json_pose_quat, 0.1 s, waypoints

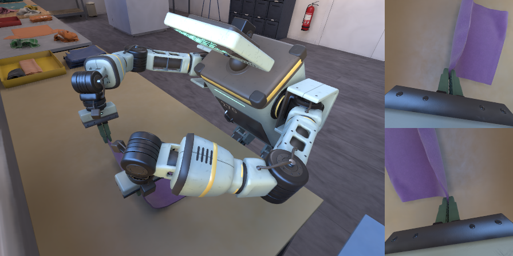R 636 -142 115, 1 17 -98, 100 -2 1, 3. L 639 131 118, -1 -34 -94, -100 1 0, 4. Base. Camera 750 516 626, -48 -63 -61, -80 60 0
{"right": {"position": [0.636, -0.142, 0.115], "rotation": [0.058, -0.711, -0.698, -0.065], "gripper": 0.003}, "left": {"position": [0.639, 0.131, 0.118], "rotation": [0.125, 0.693, -0.700, 0.121], "gripper": 0.004}, "base": [0.000, 0.000, 0.000]}

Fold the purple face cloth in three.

{"right": {"position": [0.634, -0.142, 0.114], "rotation": [0.048, -0.712, -0.697, -0.074], "gripper": 0.000}, "left": {"position": [0.639, 0.131, 0.116], "rotation": [0.114, 0.695, -0.698, 0.129], "gripper": 0.002}}
